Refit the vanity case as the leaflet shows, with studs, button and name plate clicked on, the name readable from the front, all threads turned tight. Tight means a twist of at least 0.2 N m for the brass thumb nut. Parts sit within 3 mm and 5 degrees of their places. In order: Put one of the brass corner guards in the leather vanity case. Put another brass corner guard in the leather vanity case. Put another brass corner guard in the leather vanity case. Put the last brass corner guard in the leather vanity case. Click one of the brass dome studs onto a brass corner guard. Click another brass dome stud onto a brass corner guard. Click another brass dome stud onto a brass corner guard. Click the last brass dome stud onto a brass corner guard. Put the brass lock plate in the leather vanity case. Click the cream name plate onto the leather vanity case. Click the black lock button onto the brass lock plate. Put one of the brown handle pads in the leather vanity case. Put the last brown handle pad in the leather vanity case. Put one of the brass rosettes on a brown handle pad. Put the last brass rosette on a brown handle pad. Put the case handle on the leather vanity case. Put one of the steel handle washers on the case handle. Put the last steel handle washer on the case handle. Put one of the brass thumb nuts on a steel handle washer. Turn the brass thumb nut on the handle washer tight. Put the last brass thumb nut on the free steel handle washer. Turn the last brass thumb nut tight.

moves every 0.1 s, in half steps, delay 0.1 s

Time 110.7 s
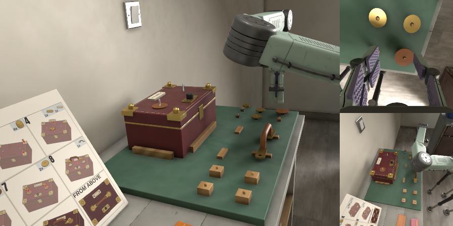C520 R588585504500600499531501595059e541526427

R526522511
R510516502
R503508501
hold
hold
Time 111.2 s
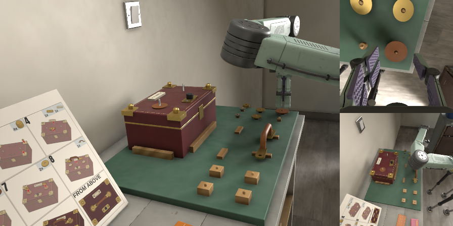C520 R591589505500600500531500595059e541527431

R498500501
hold
R500502500
R500514500
R499526498
R499532498
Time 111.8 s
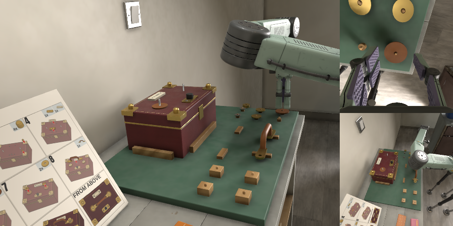C520 R591591505500600500531500595059e541528431

R500530500
R500520500
R500508500
hold
R500498500500500500460
R500500500500500500460
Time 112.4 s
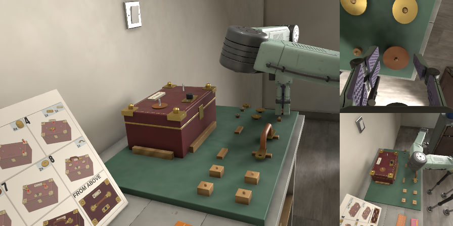C520 R591596505500600500531500595059e540530431

R500500500500500500460
R500500500500500500460
R500500500500500500460
R500500500500500500490
R500500500500500500490
